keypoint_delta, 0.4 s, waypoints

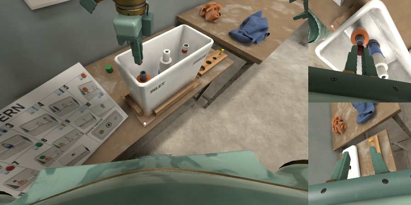R 423 133 388, 27 57 78, 54 58 -61, 41. L -49 220 277, -1 100 0, 19 0 98, 10. Base. Camera 503, 0 88 47, 100 0 0

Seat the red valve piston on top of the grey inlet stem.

R500499500 L507529498500500491504500512 B500500500
